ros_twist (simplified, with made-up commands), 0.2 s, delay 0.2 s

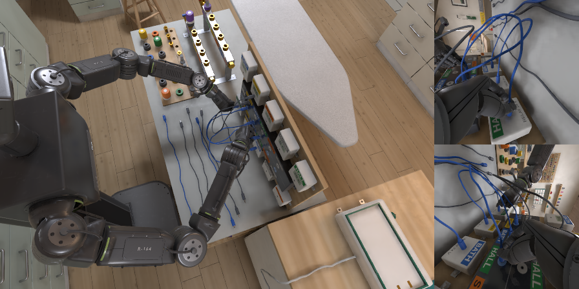R 642 0 172, 74 1 -67, -1 100 0, 0, tips 18 33 104, 14 48 106, 6 37 55, -8 34 50, -18 34 45. L 644 217 64, 74 1 -67, -1 100 0, 0, tips 18 -35 104, 18 -44 106, 6 -37 54, -8 -34 49, -18 -34 44. Base. Camera 381 -348 1046, 13 38 -92, 95 -31 0

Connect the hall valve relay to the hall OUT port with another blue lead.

right_twist: {linear: {x: -0.037, y: -0.014, z: 0.002}, angular: {x: 0.00, y: 0.00, z: 0.00}}
right_gripper: {position: 0.000}
right_thumb: {thumb_x: 0.000, thumb_y: 0.000, thumb_z: 0.000}
right_index: {index_x: 0.000, index_y: 0.000, index_z: 0.000}
right_middle: {middle_x: 0.000, middle_y: 0.000, middle_z: 0.000}
right_ring: {ring_x: 0.000, ring_y: 0.000, ring_z: 0.000}
right_little: {little_x: 0.000, little_y: 0.000, little_z: 0.000}
left_twist: {linear: {x: 0.000, y: 0.000, z: 0.000}, angular: {x: 0.00, y: 0.00, z: 0.00}}
left_gripper: {position: 0.000}
left_thumb: {thumb_x: 0.000, thumb_y: 0.000, thumb_z: 0.000}
left_index: {index_x: 0.000, index_y: 0.000, index_z: 0.000}
left_middle: {middle_x: 0.000, middle_y: 0.000, middle_z: 0.000}
left_ring: {ring_x: 0.000, ring_y: 0.000, ring_z: 0.000}
left_little: {little_x: 0.000, little_y: 0.000, little_z: 0.000}
cmd_vel: {linear: {x: 0.000, y: 0.000}, angular: {z: 0.00}}
